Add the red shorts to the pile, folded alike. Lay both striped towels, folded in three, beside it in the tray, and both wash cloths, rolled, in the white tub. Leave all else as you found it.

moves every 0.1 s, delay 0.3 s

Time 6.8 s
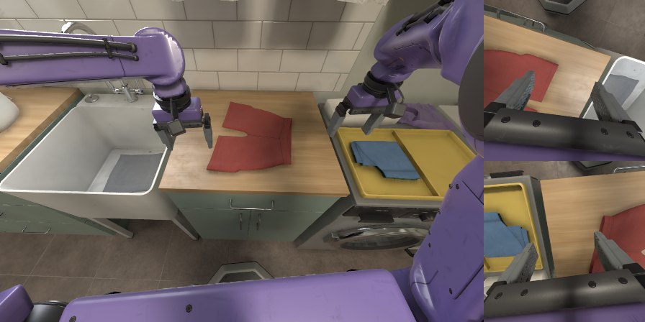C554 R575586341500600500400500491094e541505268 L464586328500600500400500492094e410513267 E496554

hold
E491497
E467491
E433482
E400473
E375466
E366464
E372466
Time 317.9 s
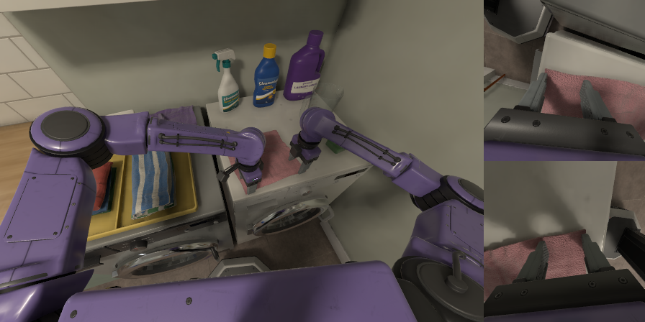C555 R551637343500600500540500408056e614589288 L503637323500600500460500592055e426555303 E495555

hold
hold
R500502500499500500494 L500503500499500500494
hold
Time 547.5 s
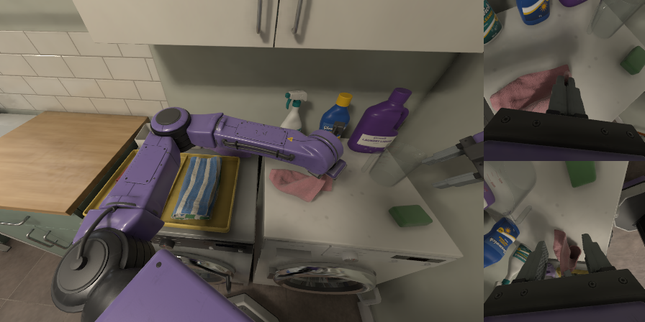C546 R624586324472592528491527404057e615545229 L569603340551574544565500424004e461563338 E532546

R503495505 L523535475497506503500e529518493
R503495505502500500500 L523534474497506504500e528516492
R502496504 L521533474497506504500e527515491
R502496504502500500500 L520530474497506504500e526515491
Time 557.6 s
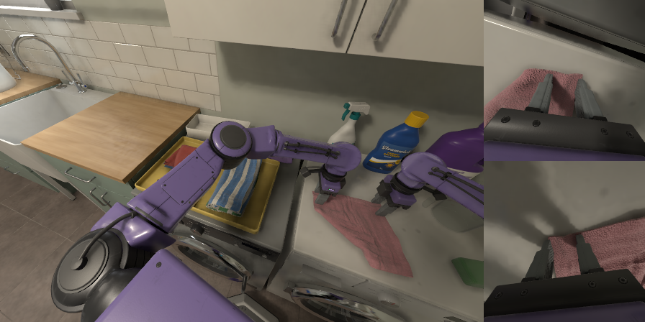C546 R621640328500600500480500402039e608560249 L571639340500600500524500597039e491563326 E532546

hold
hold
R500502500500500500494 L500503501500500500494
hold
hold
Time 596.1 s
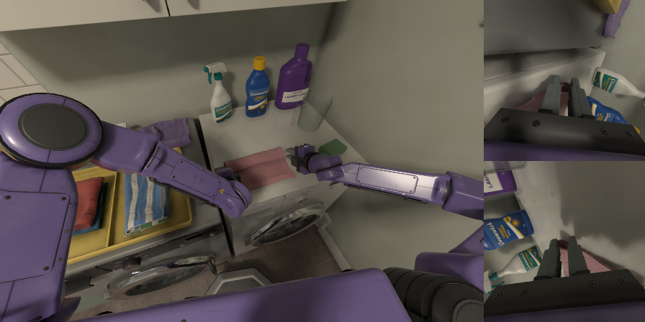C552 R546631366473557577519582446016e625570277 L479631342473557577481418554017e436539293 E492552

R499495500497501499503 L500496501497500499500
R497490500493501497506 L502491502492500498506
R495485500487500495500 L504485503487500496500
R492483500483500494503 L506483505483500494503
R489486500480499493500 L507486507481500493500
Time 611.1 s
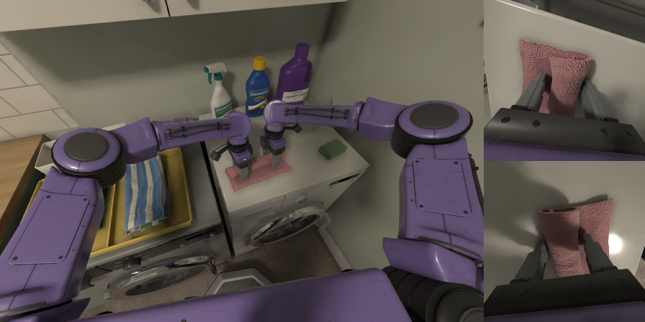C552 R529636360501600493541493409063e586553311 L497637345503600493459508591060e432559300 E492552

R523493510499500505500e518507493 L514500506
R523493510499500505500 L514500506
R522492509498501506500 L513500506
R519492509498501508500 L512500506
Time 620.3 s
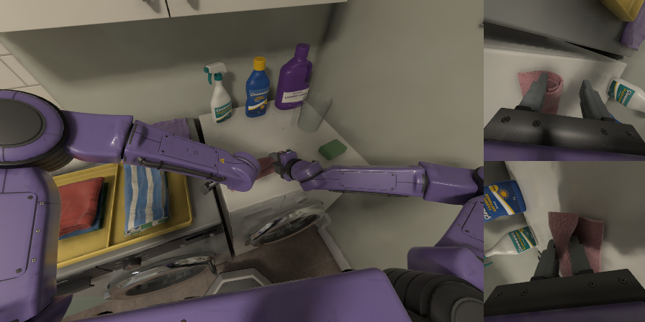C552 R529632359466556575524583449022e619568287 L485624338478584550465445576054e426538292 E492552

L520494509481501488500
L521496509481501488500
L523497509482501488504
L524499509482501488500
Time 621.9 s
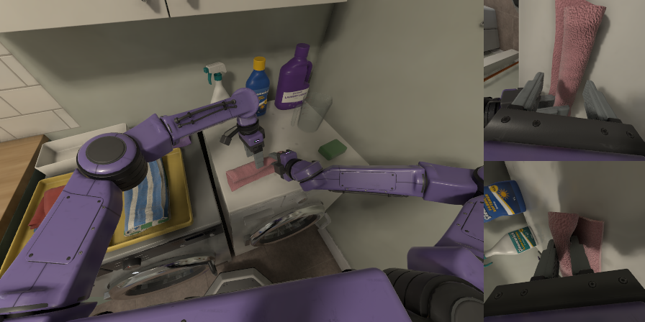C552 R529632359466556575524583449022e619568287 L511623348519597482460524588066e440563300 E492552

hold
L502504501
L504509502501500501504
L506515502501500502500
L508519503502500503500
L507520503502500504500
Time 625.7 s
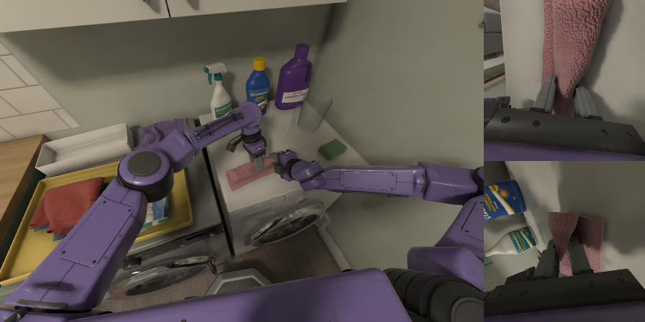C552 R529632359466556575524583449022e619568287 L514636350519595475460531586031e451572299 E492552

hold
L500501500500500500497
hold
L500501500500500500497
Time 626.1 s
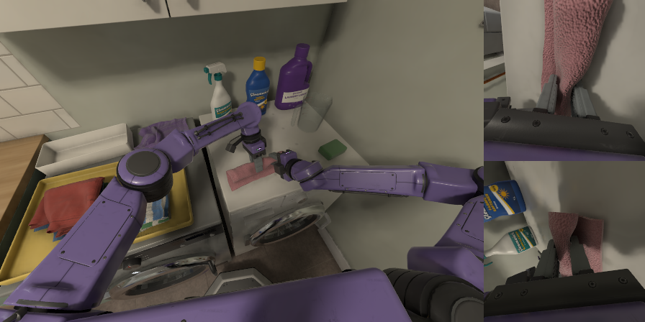C552 R529632359466556575524583449022e619568287 L514637350519595474460532586026e451572299 E492552

hold
L500501500500500500497
hold
hold
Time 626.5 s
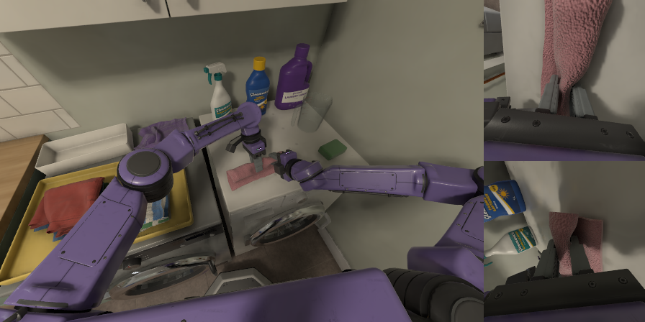C552 R529632359466556575524583449022e619568287 L514637350519595474460532586020e451573299 E492552

hold
hold
hold
hold
hold
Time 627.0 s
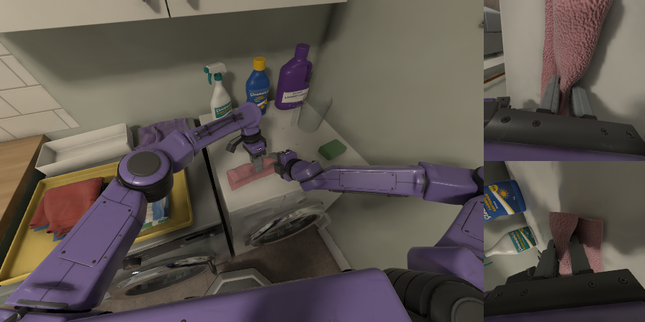C552 R529632359466556575524583449022e619568287 L514637350520595474460532586020e451572299 E492552

R500499501500500500507
R499498502499500500517
R499497502 L499500500500500500497
R500498502498500499500
R504499503
R508499505499500499503
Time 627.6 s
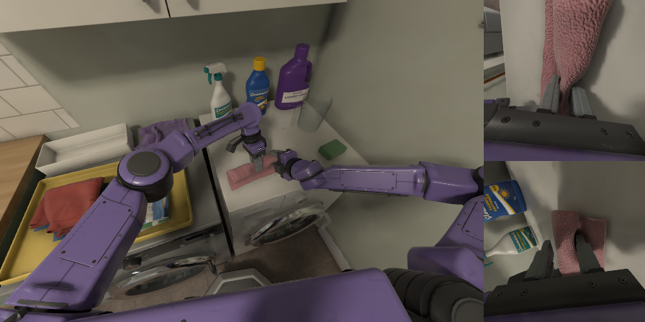C552 R529631360466557575524582449039e619568287 L514637350520595474460532586020e451572299 E492552

R514499506499500500500
R518499508499500500500
R520499509 L500501500500500500497
R520499509499500499500
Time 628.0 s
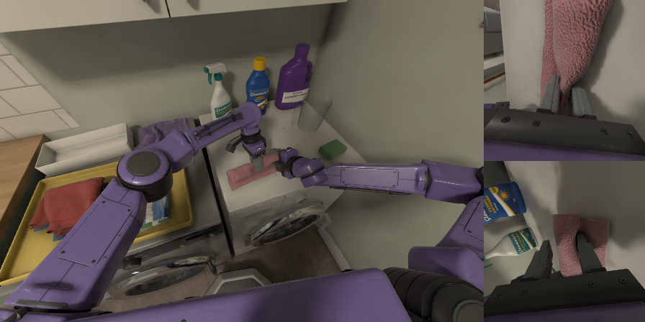C552 R532631361466558574524582447042e619567286 L514637350520595474460532586019e450572299 E492552

R519499509498500499500
R518499508498500499503
R518499508498500499500
R518499508
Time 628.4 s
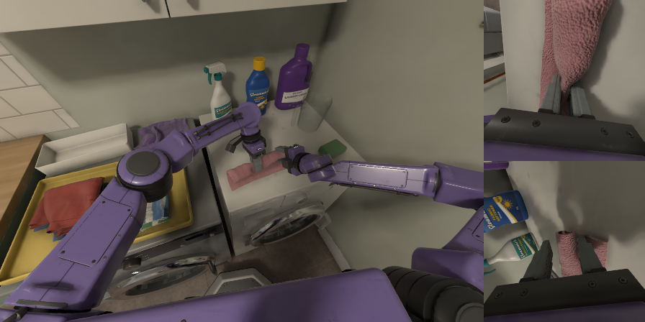C552 R538631364466559573525581446042e622567282 L514637349520595474460532586017e450572299 E492552

R516499507499500499500
R513499506499500500500
R508500504
R504500502
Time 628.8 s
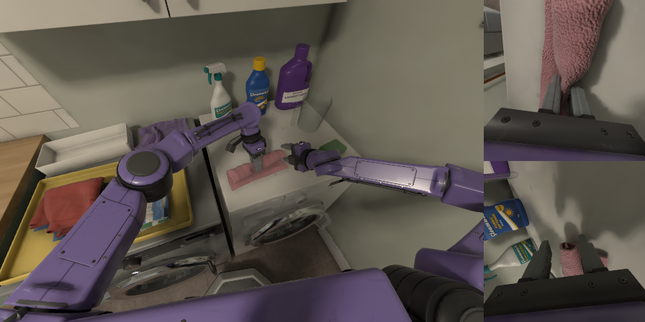C552 R543630366467561572526580445045e624567279 L514637349520595474460532586017e450572299 E492552

hold
hold
hold
R503500498498500499500 L500499500501500501500
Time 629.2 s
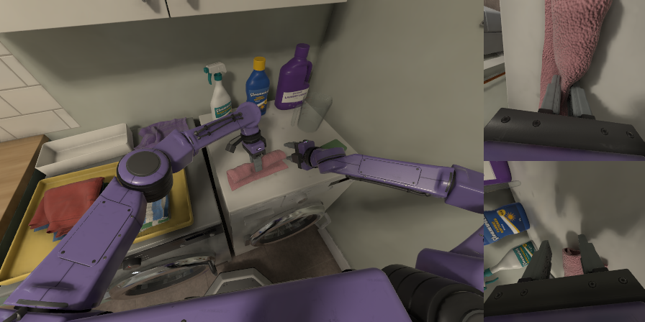C552 R546630367467561572525579444045e624567278 L514637349520595474460532586017e450572299 E492552

R506500496496501499500 L500497500502500502500e500500501
R511500495493502498500e503501493 L500494500503500503500
R513499494491502498503 L500491500504501504497
R514498495489502498500 L500489500504501505500
R513496497488501498503 L500486500505501505500
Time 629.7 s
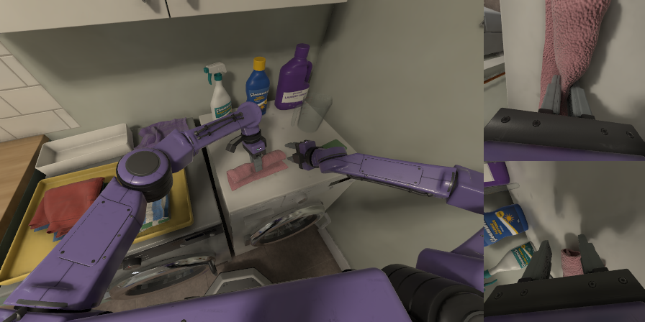C552 R548631366469565569526576440045e625567277 L514636349518595476460529587017e450573299 E492552

R513493499486500498500 L500485500506500505497
R512490500484499499500 L499483500507500506500
R511486501483498499500 L499481500508500506500
R511483501483498500500 L499479499508501506500
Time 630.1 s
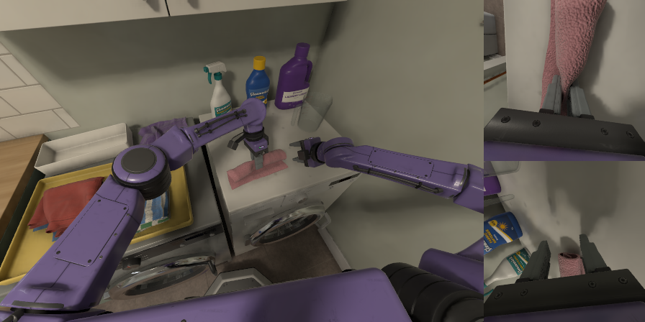C552 R553629365471575560527566430049e625566275 L514631349512598482459522589014e449569299 E492552

R511482501483498500500 L499478500508501506500
R510481501483498501504 L498478500508500506500
R508482500482497502500 L497478500508500505500
R506483500482497503500 L496478500508500504500
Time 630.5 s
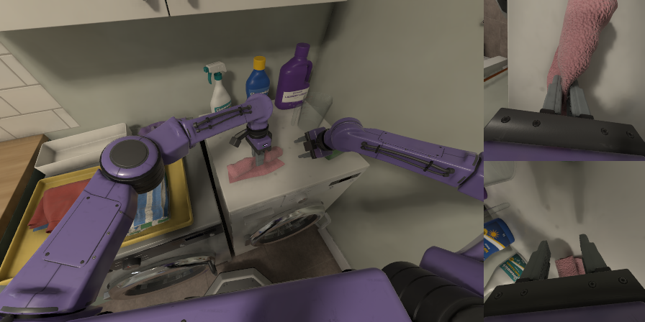C552 R556624366470584546528553420049e624562277 L514625349506599490459512590014e448562299 E492552

R505485499481497504500 L495477500508500503500
R505486499482497504500 L493476499507500503500
R504487499482497505500 L492475499507500504500
R503487499482496505503 L491476498507500504500
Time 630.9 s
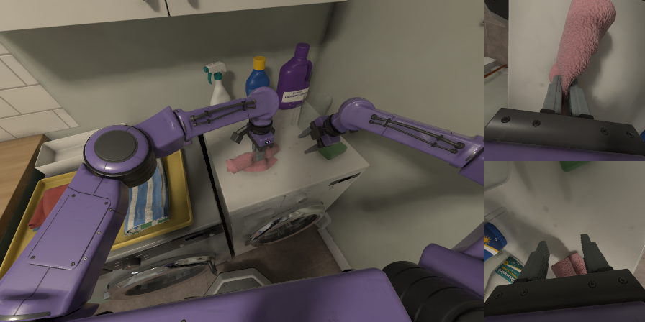C552 R559619366467591527530537412053e621557281 L513618349501600499458501591014e447555298 E492552

R502489499484497504500 L492479498506500503500
R502491499488498503500 L493483498505500502500
R501494499492499502500 L496489499
hold
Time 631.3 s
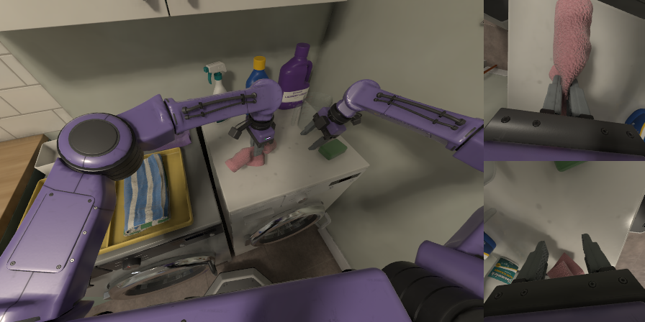C552 R560614366462592506532520407056e617554287 L510610349497600507458492591014e444548296 E492552

R500499500
hold
hold
hold
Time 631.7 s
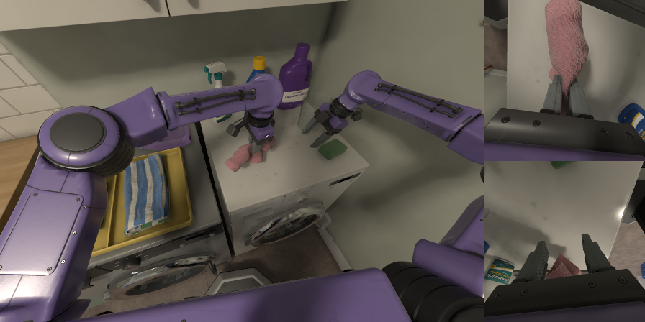C552 R561613366460592500532514406056e615553289 L509607349496599509458490590014e443546296 E492552

hold
hold
hold
hold
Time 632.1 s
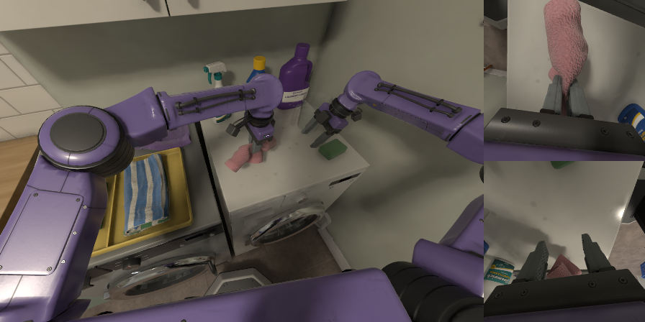C552 R561613366460592500532514406056e615553289 L509607349496599509458490590014e443546296 E492552

hold
hold
hold
hold
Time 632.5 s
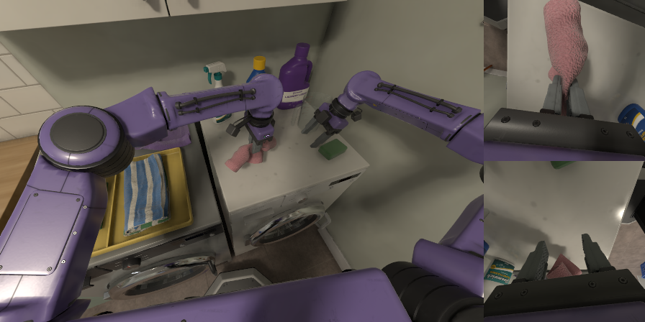C552 R561613366460592500532514406056e615553289 L509607349496599509458490590014e443546296 E492552

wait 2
R499500500 L499500500
R498500500500499500500 L498500500 B500500498
R497500501 L497500500 B500500495
R496499501 L496499500500499500500 B500500492
R494499502500499500500 L495499500 B500500489
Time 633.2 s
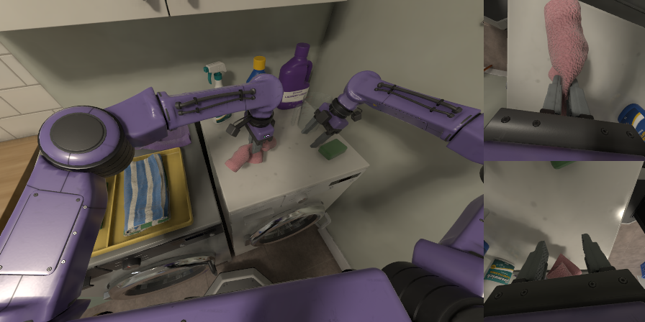C552 R560613366460592500533514406056e615553289 L509607349496599509458490590014e443546296 E492552

R492499503 L493499500500498500500 B500500486
R489500504500498500500 L490500500500498500500e491500501 B500500483
R486500505500497500500e492500510 L487500500501497500500e488500501 B500500481
R482500506500496500500e489500513 L484500500500497500500 B500500480
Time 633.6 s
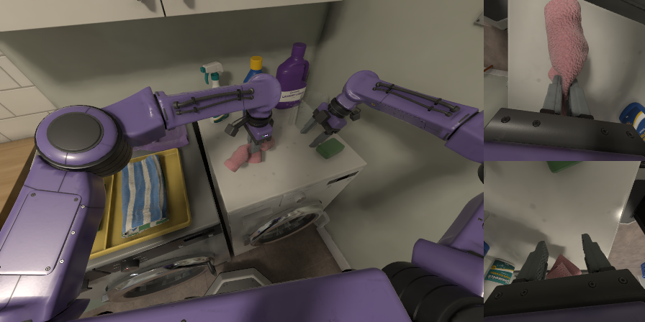C552 R559613366460592499534514407056e614552290 L508607349496599509457490590014e442545296 E492552

R478500508501496500500 L481500500500496501500 B500500478
R475500509501495500500 L479500501500495501500 B500500477
R474500508500495500500 L478500500500495500500 B500500476
R472500508500495500500 L476499500500495500500 B500500476
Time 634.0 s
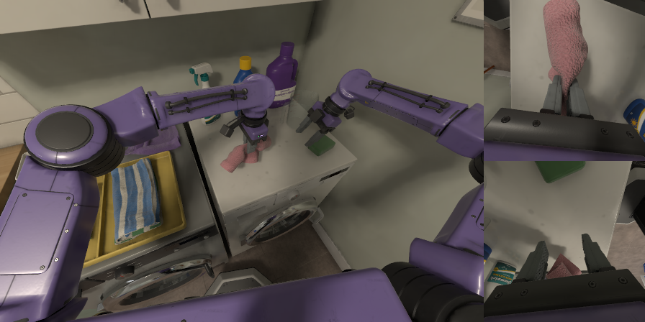C552 R553613368460592498537514408056e610552294 L502607349495599509454490588014e437545296 E492552

R470500508500495500500 L474499499500495500500 B500500476
R469499509501495500500 L474499498500494500500e478497496 B500500477
R469500508500494500500 L473500498500494500500e477498496 B500500478
R469500507500494500500 L474500498500494500500e478499496 B500500480
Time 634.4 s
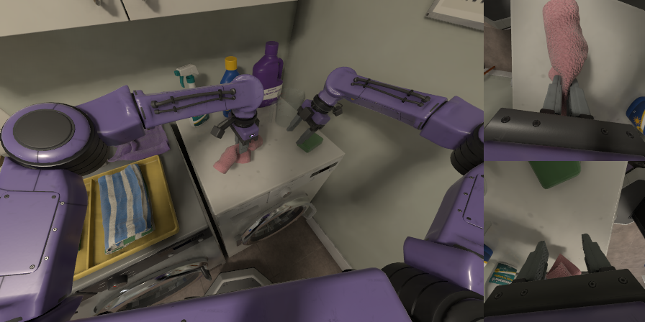C552 R546613371461592496542514410056e604551299 L496607349495599509450490586014e431543295 E492552

R470500507500494500500 L475500497500495500500 B500500481
R472500506500495500500 L477500497500495500500 B500500483
R475499505500496500500 L479500497500495501500 B500500485
R477500504500496500500 L481499497500496501500 B500500488
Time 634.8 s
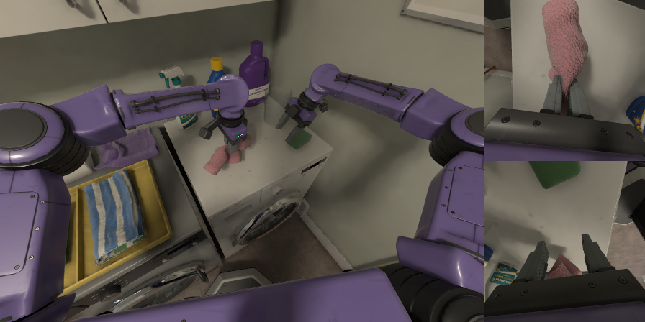C552 R535614373461592493548514413056e596551304 L487607348494599509444490582014e423543294 E492552

R479500503501496500500 L483500497500496501500 B500500491
R482500502 L485500498500497500500 B500500494
R485499502501497500500 L487500498500497500500
R488499502500498500500 L490499498
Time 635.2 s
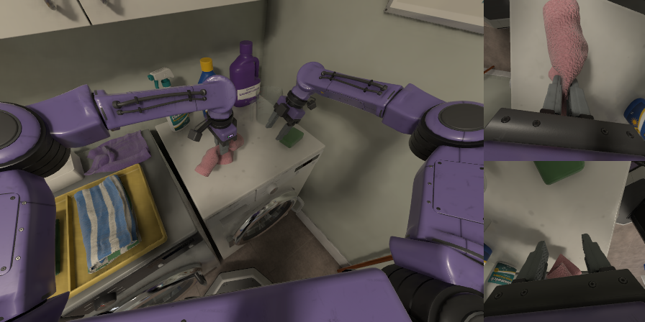C552 R527614375462592491552513416056e589551309 L480607347493599508440489579014e418541291 E492552

R490500501 L492499498
R494500501500499500500 L495500499500499500500
R496500500 L496500499
hold
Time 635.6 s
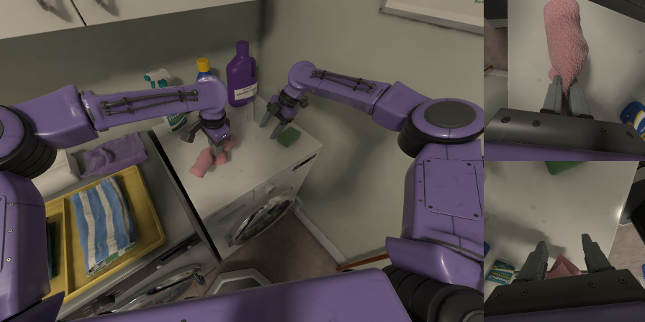C552 R522613376462592490555514418056e586551310 L476607347493599508437489577014e415540290 E492552

hold
hold
R500500500
hold
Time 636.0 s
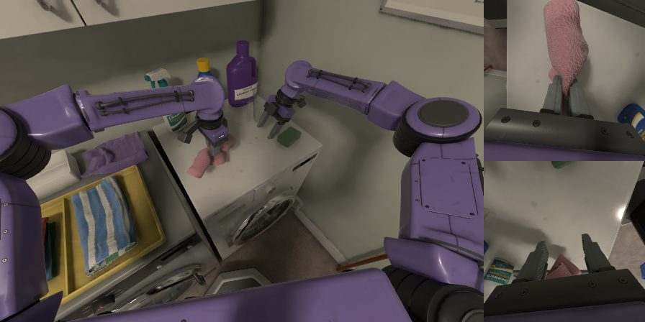C552 R521613376462592490556514418056e585551311 L475607346493599508437489577014e414540290 E492552

hold
hold
E503499
E521496
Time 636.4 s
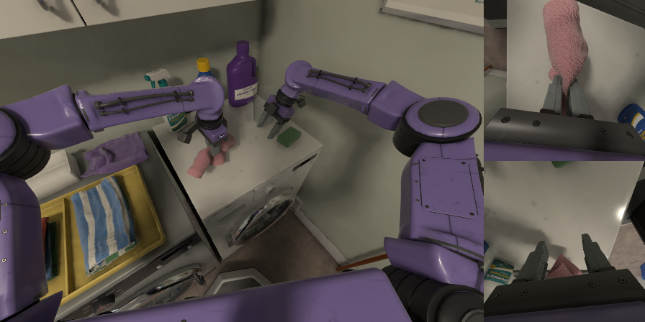C552 R521613376462592490556514418056e585551311 L475607346493599508437489577014e414540290 E492552

E551492
E585487
E610484
E619482
E610484
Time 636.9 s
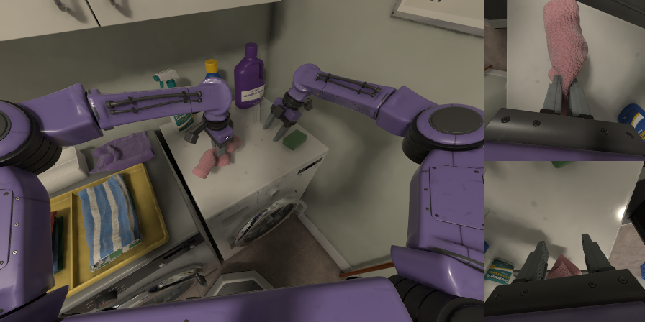C551 R544614370461592496542514410056e596552295 L494608348495599509450489586014e425541302 E501551

E582488
hold
hold
hold
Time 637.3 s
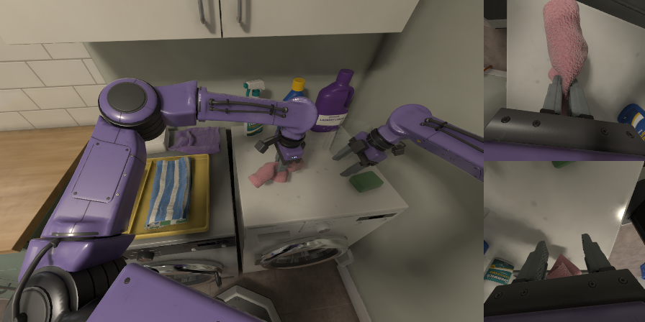C547 R601615335463592514497514401056e615553244 L547609337499599511493489599014e464542327 E528547

hold
hold
hold
hold
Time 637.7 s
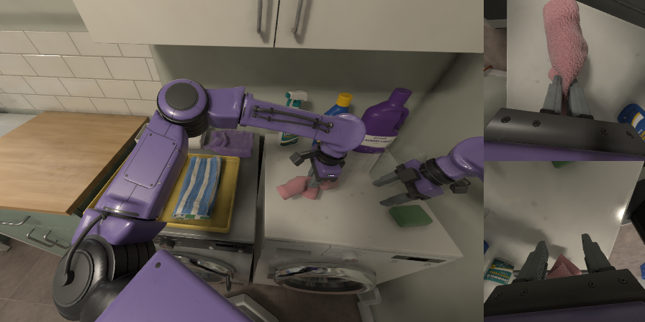C546 R608615327464592517490514401056e616553235 L554609333500599511501489599014e471542329 E532546

L497496502
L494492504501500500500
L489486507502500500500
L485482509503500500500
L481480511503500500500
L478482513503500500500
L475485514503500500500e475495503
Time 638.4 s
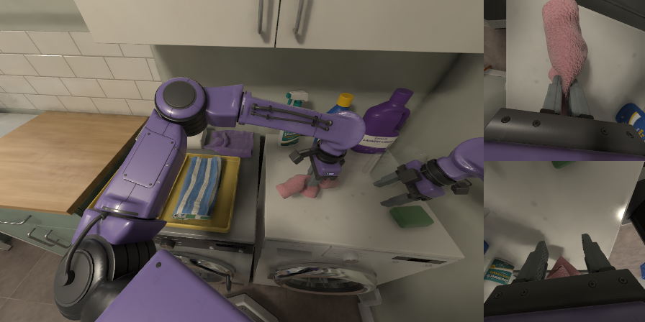C546 R608616327464592517490514401056e615553235 L552606335500599512501488599014e468540329 E532546

L473488516503500501500
L470490516503500501500
L466492518
L462492519502500501500e464500503
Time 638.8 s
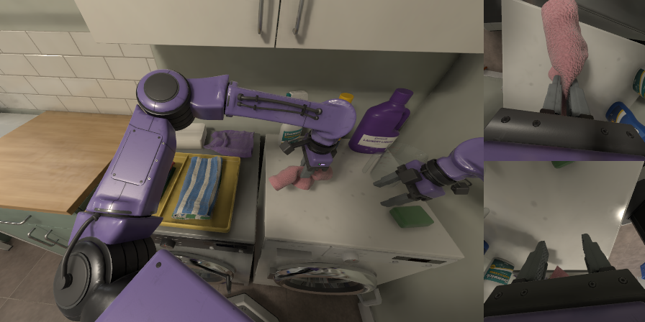C546 R608615327464592517490514401056e615553235 L545601339500599515501485599014e460538329 E532546

L458493520502500501500e461502502
L455493521503500501500e458505501
L453494521503500501500e456506499
L451494522503500501500e455509498
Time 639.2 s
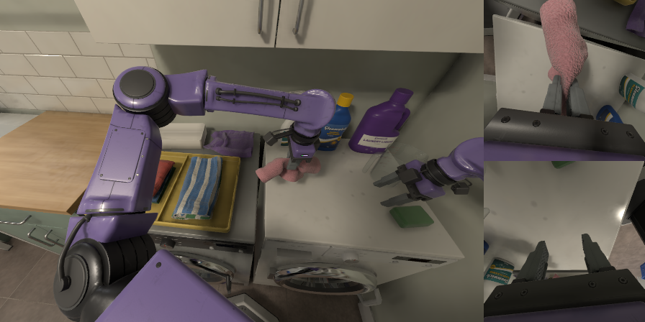C546 R608615327464592517490514401056e615553235 L534598345500598518501482598014e449537330 E532546

L450494523e455510496
L449495524502500502500e455513494
L448496525502500502500
L448497526503500502500
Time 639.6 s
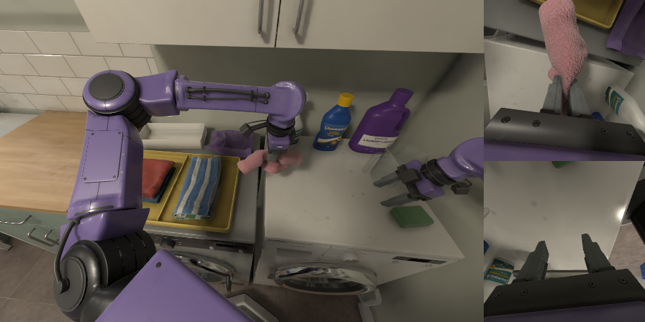C546 R608615327464592517490514401056e616553235 L518596352499598521501479598014e433540330 E532546

L449497526
L451497526503499501500
L453498526
L455499528503500501500
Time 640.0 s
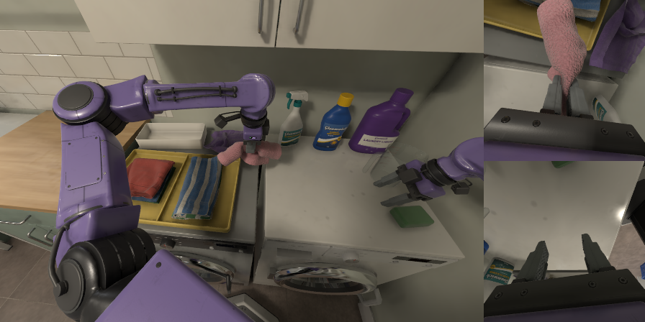C546 R608615327464592517490514401056e616553235 L499594361498597523502477597014e419545327 E532546

L456499529e474521491
L457499531503500502500e478521492
L457500532
L457500535503499501500
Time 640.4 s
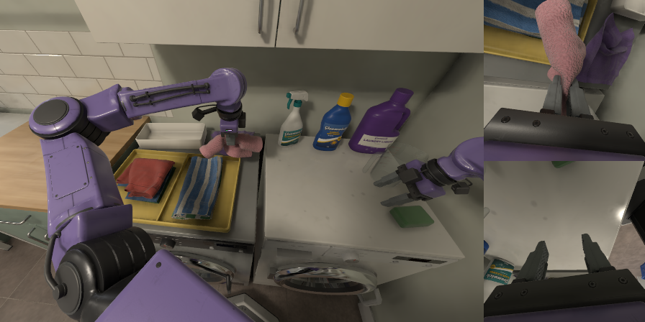C546 R608615327464592517490514401056e616553235 L486594369498597526501474597014e409551323 E532546

L457500537503499501500
L457500539
L457499539503500501500
L457500539503500501500
